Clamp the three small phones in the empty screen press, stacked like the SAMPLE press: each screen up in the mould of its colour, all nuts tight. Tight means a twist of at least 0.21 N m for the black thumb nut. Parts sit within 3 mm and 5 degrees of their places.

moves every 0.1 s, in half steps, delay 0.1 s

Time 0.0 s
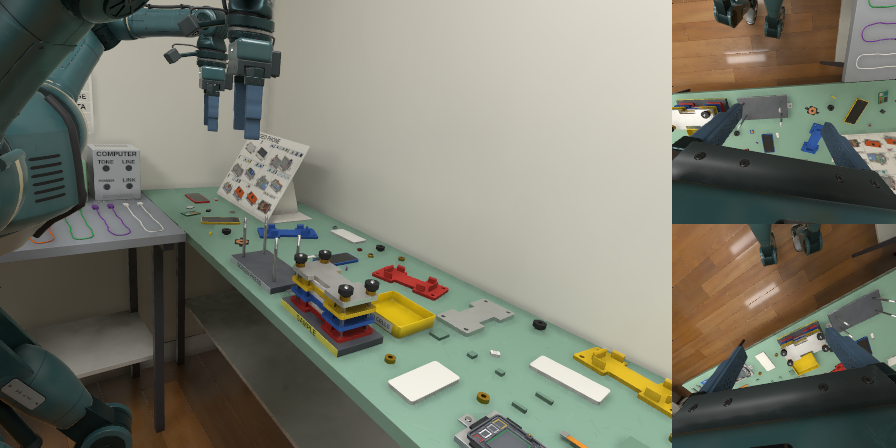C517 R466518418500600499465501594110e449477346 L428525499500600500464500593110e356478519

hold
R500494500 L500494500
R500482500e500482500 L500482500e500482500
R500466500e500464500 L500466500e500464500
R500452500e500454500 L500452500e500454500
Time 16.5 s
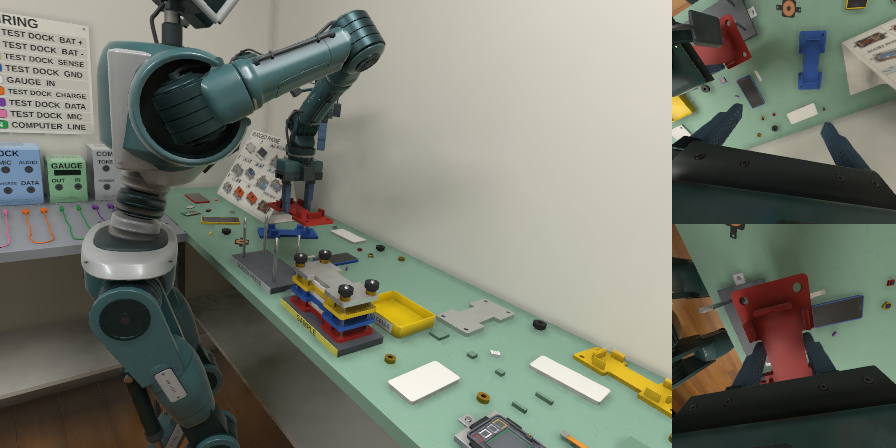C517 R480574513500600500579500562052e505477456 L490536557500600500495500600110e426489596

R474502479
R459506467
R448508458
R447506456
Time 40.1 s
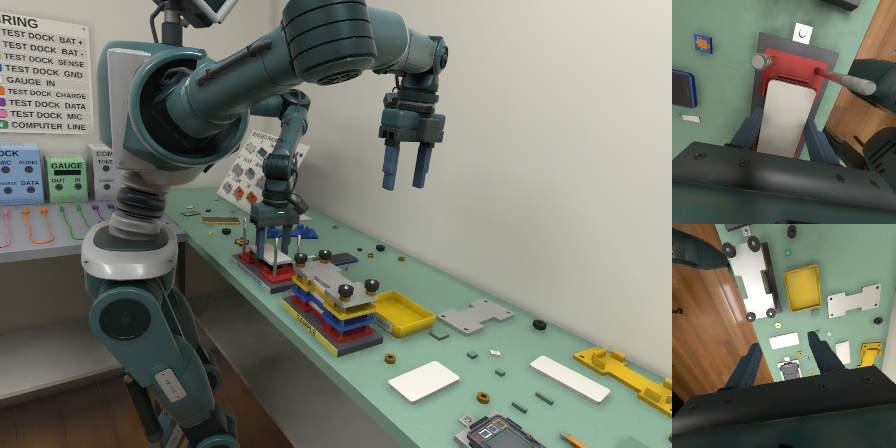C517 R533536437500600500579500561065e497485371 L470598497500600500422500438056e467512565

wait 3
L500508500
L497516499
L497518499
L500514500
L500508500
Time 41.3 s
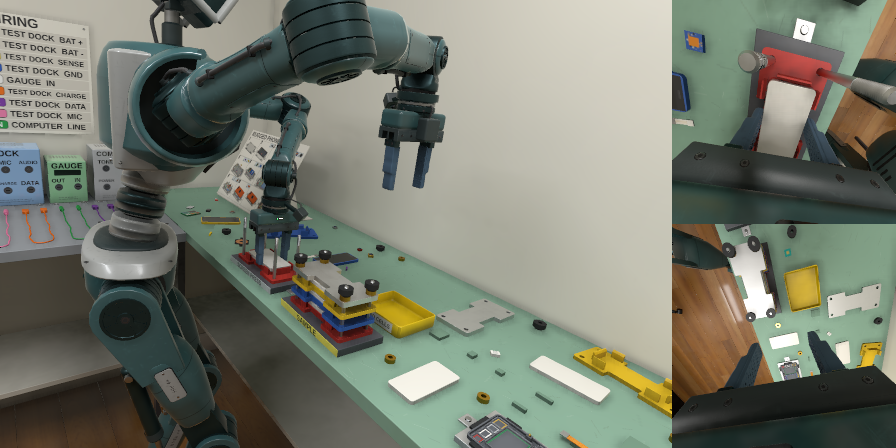C517 R533536437500600500579500561065e497485371 L470602497500600500422500438056e468515564

hold
hold
hold
hold
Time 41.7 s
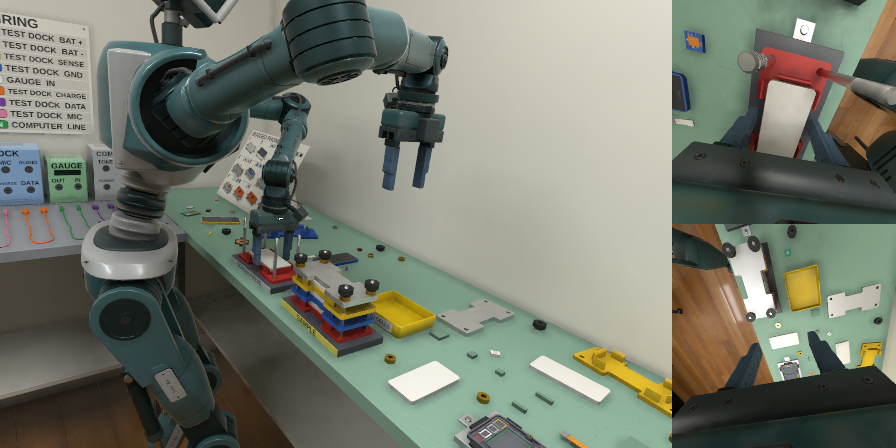C517 R533536437500600500579500561065e497485371 L470602497500600500422500438070e468515564

hold
L504480505500498500500
L508464516500494500500
L522472547500486500497
L535490579500478500500
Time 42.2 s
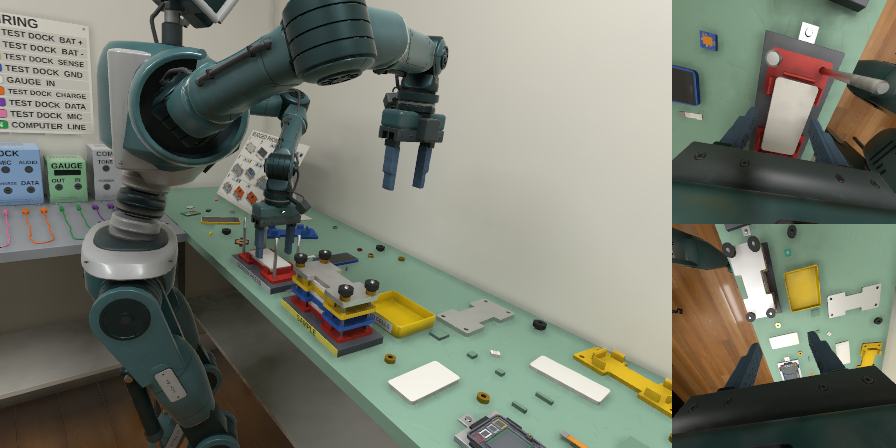C517 R533536437500600500579500561065e497485371 L471597499500600500424500435070e467512566

L539500599500470500500
L535502604500466500500
L525502607500464500500
L518502610500460500500
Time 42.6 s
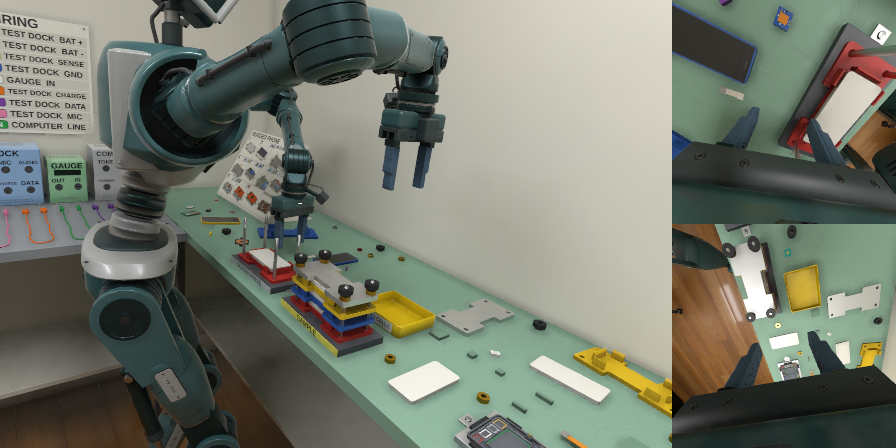C517 R533536437500600500579500561065e497485371 L479597520500600500440500420067e456509580

L508502607502456499500
L501504611503452501500e426492550
L491504611501448502500e422492545
L484502609500446500500e418496540
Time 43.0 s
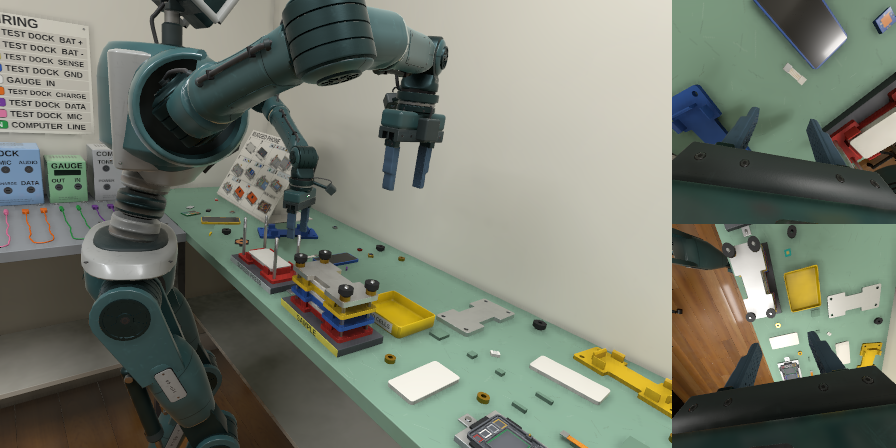C517 R533536437500600500579500561065e497485371 L480598546500600500474499403067e436507595

L479502608502446499500
L477502607502446499500
Re500498500 L476502599500448500500e417518524
L478504592500452500500e426522518
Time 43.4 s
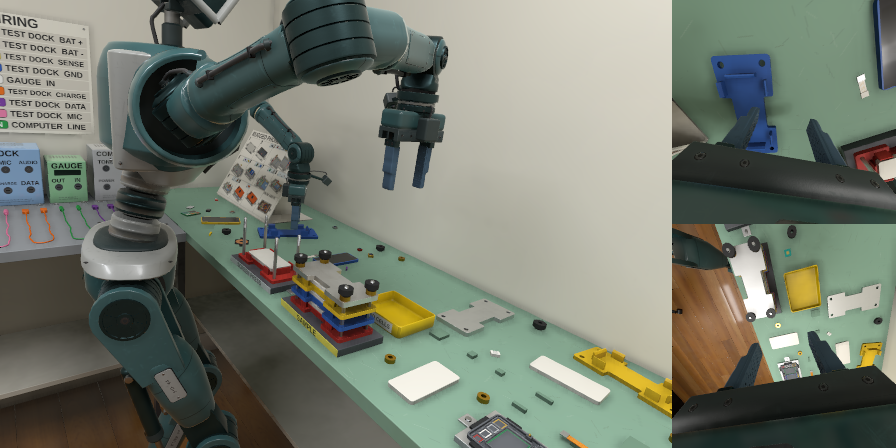C517 R533536437500600500579500561065e497485371 L475598568500600499514499401067e417509603

L485512562503468501500e462514506
L494518532503484501500
L499514511
hold
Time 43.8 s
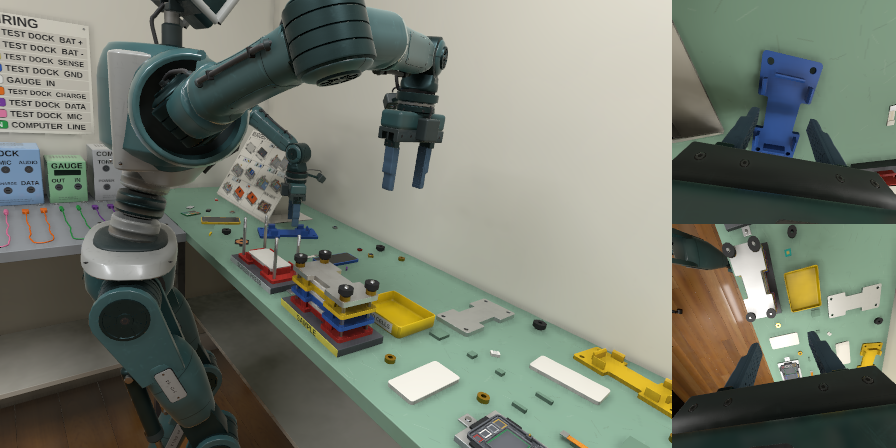C517 R533536437500600500579500561065e497485371 L473600577500600500529500404067e412511604

hold
hold
hold
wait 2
L500512500
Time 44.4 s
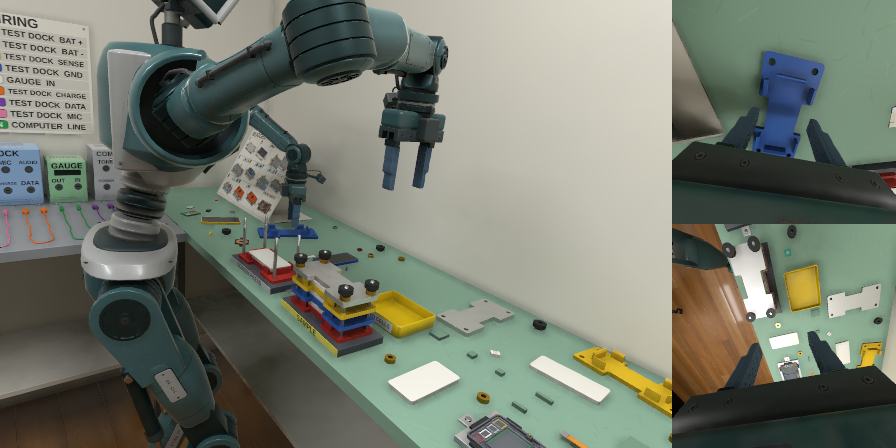C517 R533536437500600500579500561065e497485371 L473601577500600500529500404067e412511604

L500526500
L500532500500498500500
L501532502
L500528500499498498500
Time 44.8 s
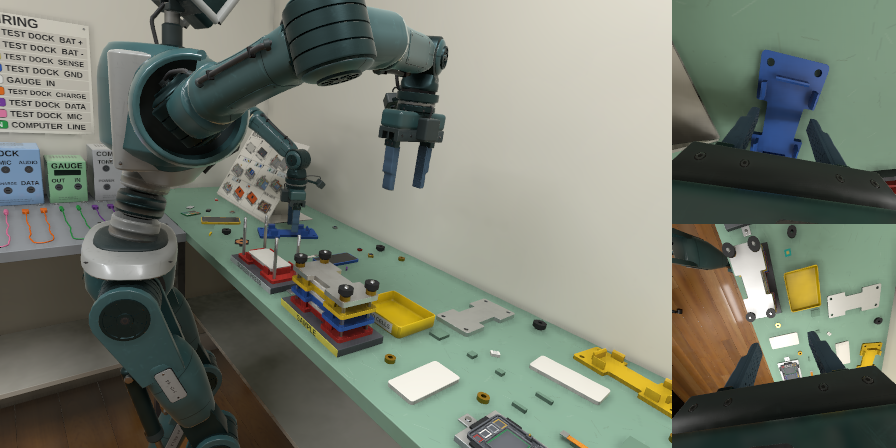C517 R533536437500600500579500561065e497485371 L473606577500600500530500404067e414513603

L502524499
L500514500
hold
hold
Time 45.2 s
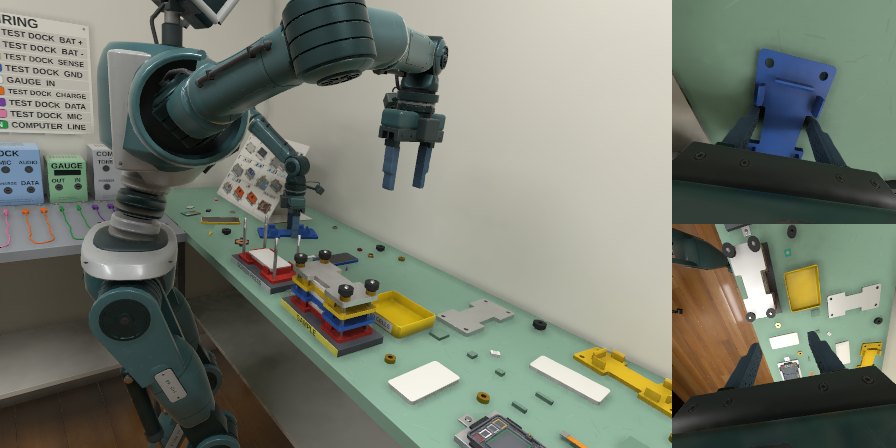C517 R533536437500600500579500561065e497485371 L473610578500600500530500405067e415515603

hold
L502500499500500500460
L502500499500500500460
L500500500500500500460
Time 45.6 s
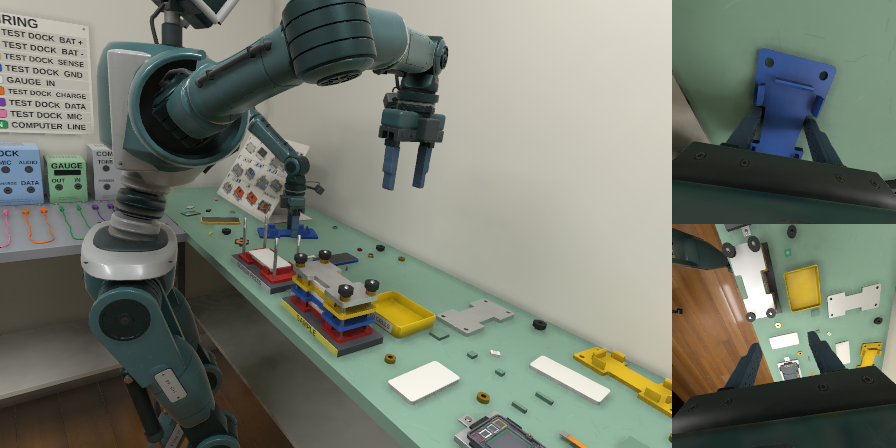C517 R533536437500600500579500561065e497485371 L473610577500600500530500405057e415515603

L500500500500500500460
L500500500500500500490
L500500500500500500490
L500500500500500500490
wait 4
L500478500
L501454496500502500500
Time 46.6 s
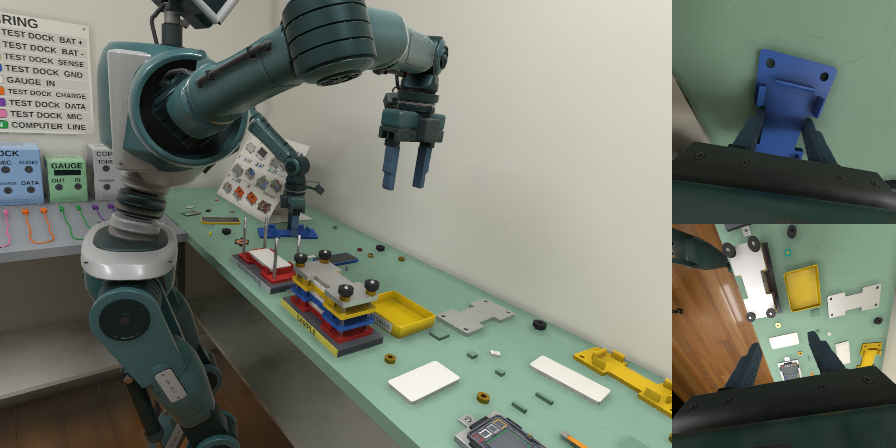C517 R533536437500600500579500561065e497485371 L473610577500600500530500405052e415515603

L500432481500508500500
Re500498500 L499420458501518502500e496466501
L499424433501528502500e510466499
L498440412500536500500e528470495
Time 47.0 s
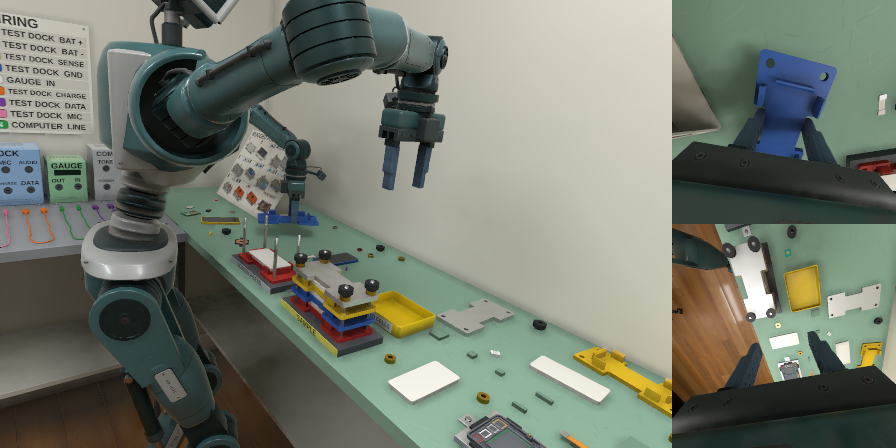C517 R533536437500600500579500561065e497485371 L473595572500600501521500402052e412510604

L495452405498540501500
L497454402498542501500
L496454400500542500500
L497454402500542500500
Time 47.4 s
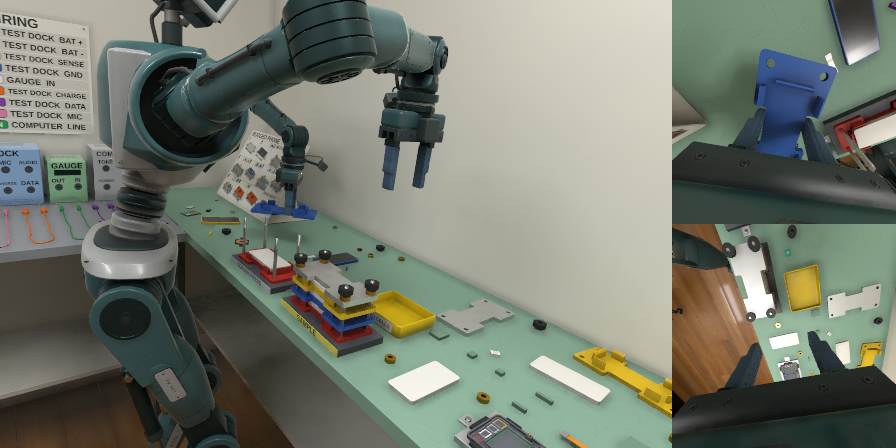C517 R533536437500600500579500561065e497485371 L472584551500600500492500400052e421505602

L497454402500542500500
L497456402499542503500e577468459
L498458399499542503500e582468449
L498464399500542500500e582474443
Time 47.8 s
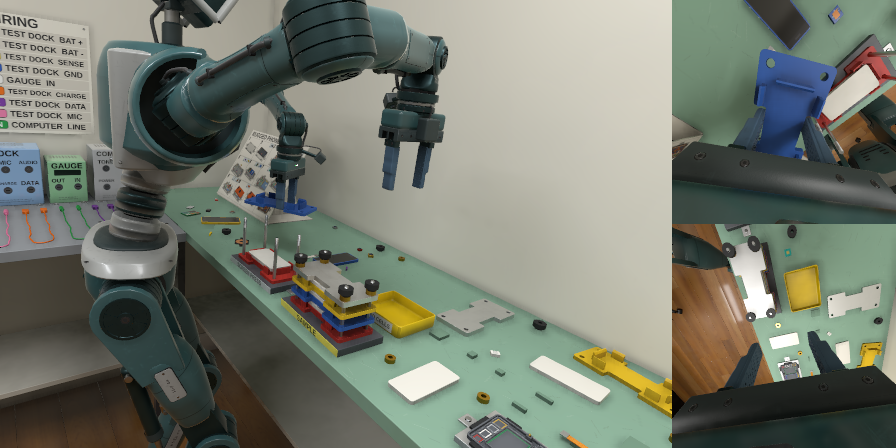C517 R533536437500600500579500561065e497485371 L471575530500600500462500408052e436499595

L497480396499544498500e585482432
L497498396498544501500
L497514402498542501500
L498524412500536500500
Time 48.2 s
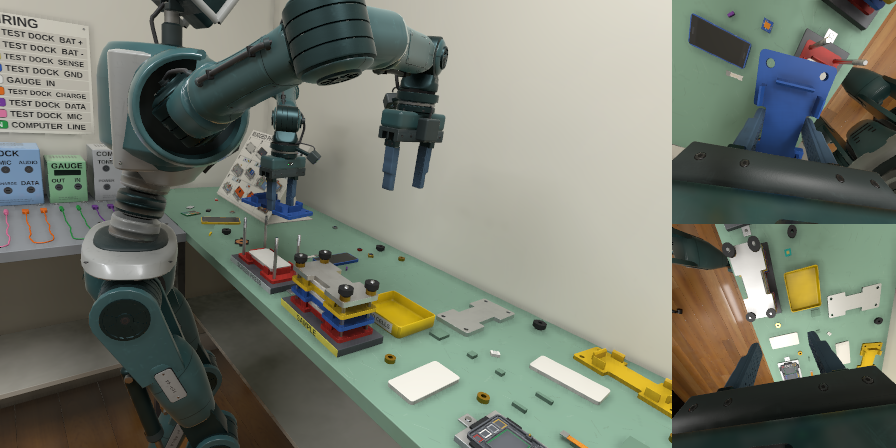C517 R533536437500600500579500561065e497485371 L471572508500600500434500425052e454495580

L498526437500526500500
L500520462498516501500
L499510484
L501502496499502498500
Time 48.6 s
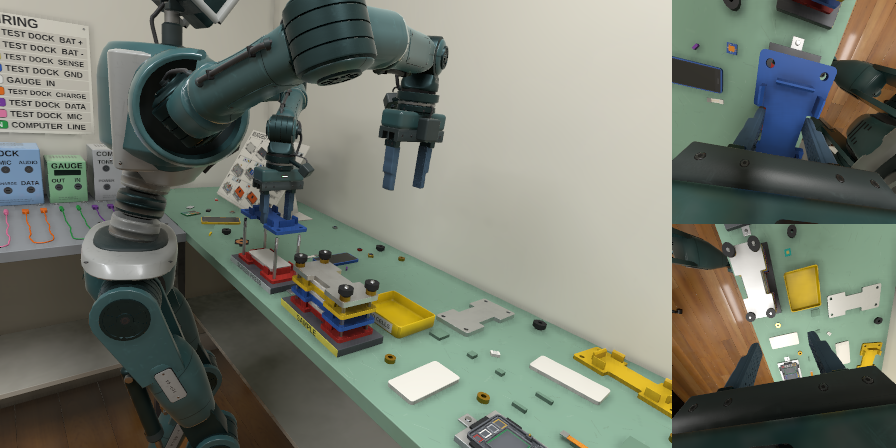C517 R533536437500600500579500561065e497485371 L470577496499600500422500437052e465499568

hold
L500500500500500500500
hold
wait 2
L498504501
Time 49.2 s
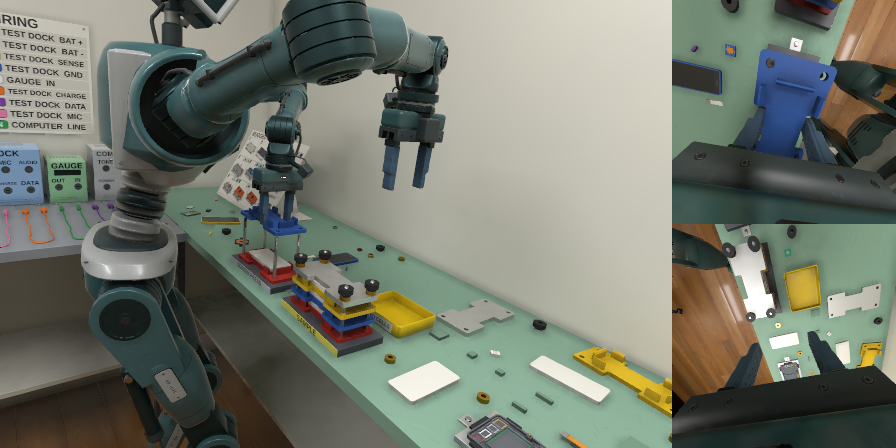C517 R533536437500600500579500561065e497485371 L470577496500600500422500437052e465500567

L498508501
L497514499
L497516499
L500518500
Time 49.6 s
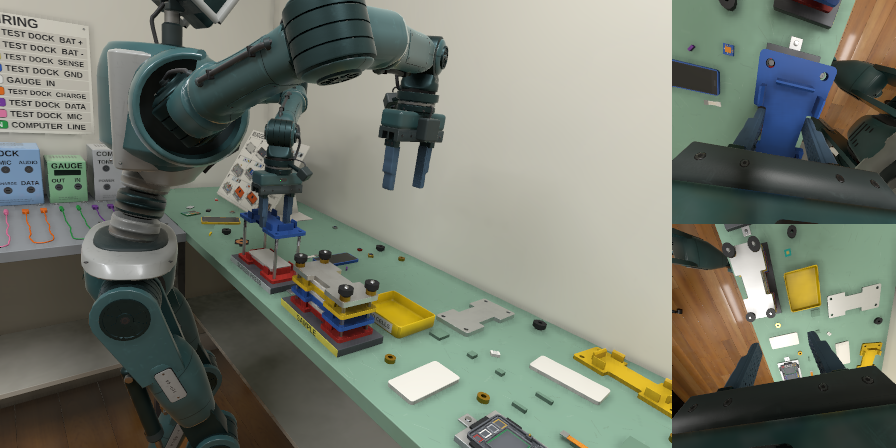C517 R533536437500600500579500561065e497485371 L470580496500600500422500437052e465501567

L500516500
L500510500
hold
hold
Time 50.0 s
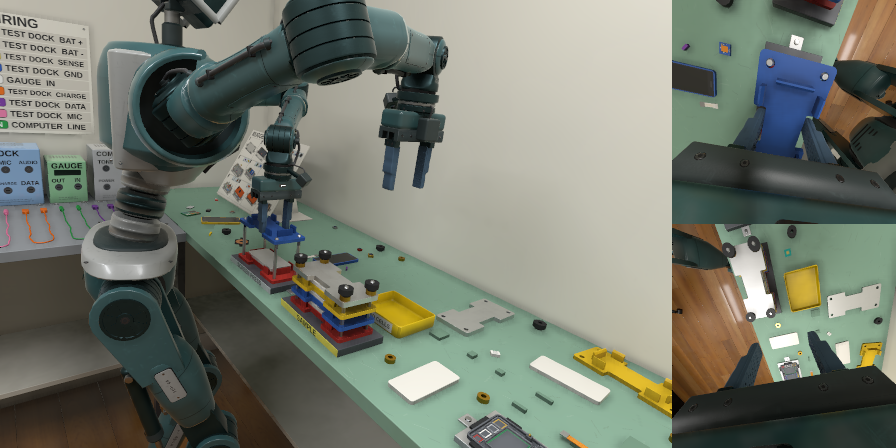C517 R533536437500600500579500561065e497485371 L470582496500600500422500437052e466503567

hold
L500518500
L500538500
L498552501
L500556500e508528491
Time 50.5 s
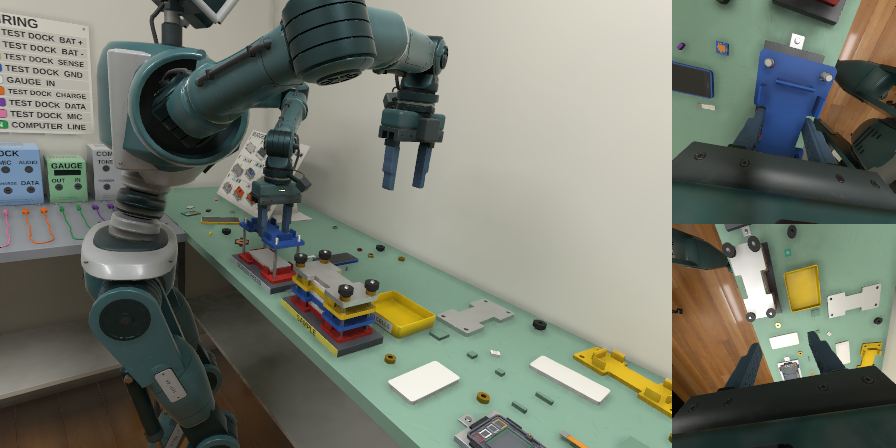C517 R533536437500600500579500561065e497485371 L470586496500600500422500437052e466505566

L500554500
L500546500
L499532498
L500522500
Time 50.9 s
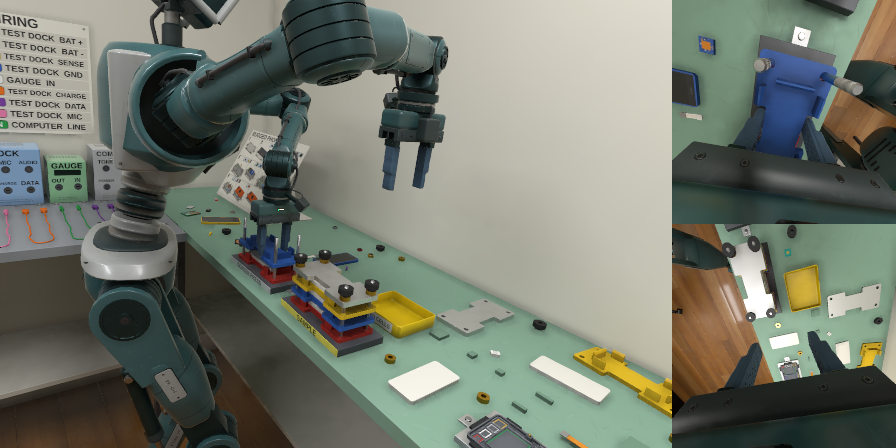C517 R533536437500600500579500561065e497485371 L470597496500600500422500437052e468512564

L500510500
hold
hold
L500500500500500500513
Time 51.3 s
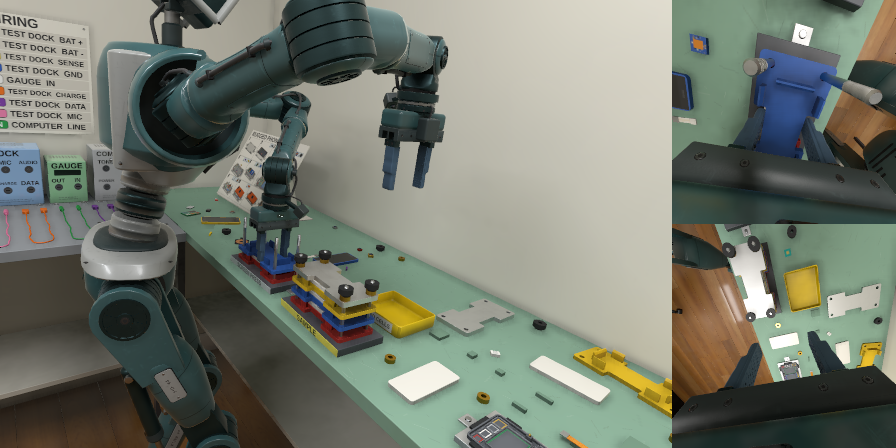C517 R533536437500600500579500561065e497485371 L470600496500600500422500437052e468514564

hold
hold
hold
hold
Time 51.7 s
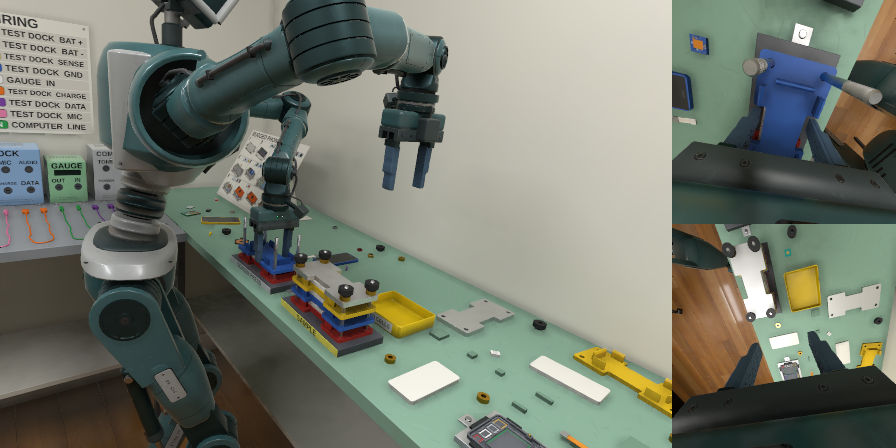C517 R533536437500600500579500561065e497485371 L470600496500600500422500437065e468514564

hold
R495512516500508500510 L498478501
R491526537500516500500 L499452503500498500500
R486540558500526500500 L501424508500484500500
R484550571500534500500 L501410516500464500500
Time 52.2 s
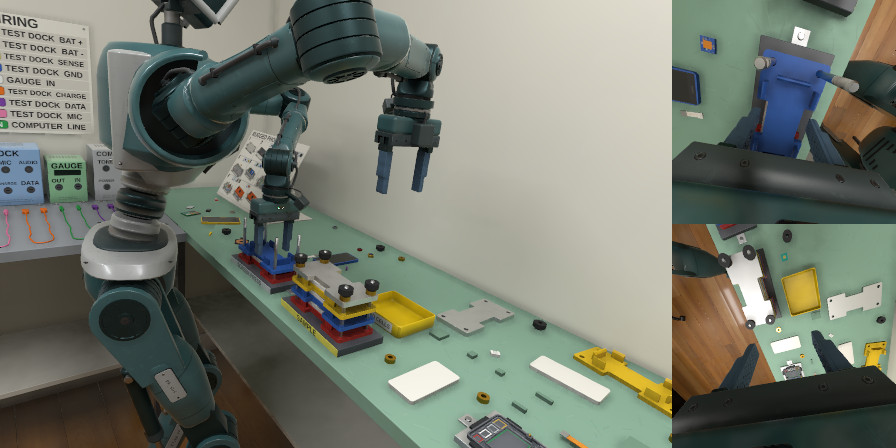C517 R531540442500600500584500554075e498484373 L470593496500600500423500436065e467511565

R481556580502540499500e536480564 L502420531500434500500
R480560585502540499500e537480574 L502440544500410500500
R480560585500540500500e537486580 L501460548501400502500
R480560585500542500500e537496585 L501470546501398502500
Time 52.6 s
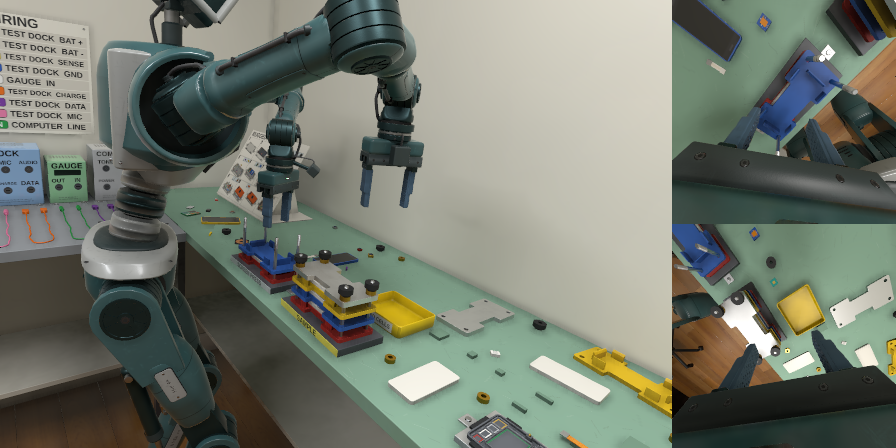C517 R527554461500600500597500525075e508480391 L470577504500600500474500403065e459500575

R481560587502542499500e532498590 L503474546500396500500
R479558587503540501500 L501474548500396500500e456480540
R481558587503540501500 L501474548500396500500e455482541
R481560587502542499500 L501476548501398502500e454484539
